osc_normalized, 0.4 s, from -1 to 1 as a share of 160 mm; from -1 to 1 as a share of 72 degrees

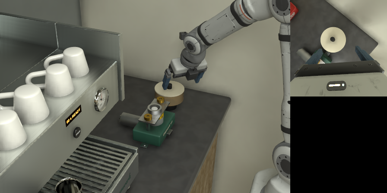R 473 -290 123, 30 -32 -90, -73 -69 0, 110. Base. Camera 121 906 864, 32 -78 -54, -93 -37 0

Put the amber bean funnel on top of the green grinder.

[-0.016, -0.047, -0.020, -0.025, -0.033, 0.229, -1.00, 0.000, 0.000, 0.000]
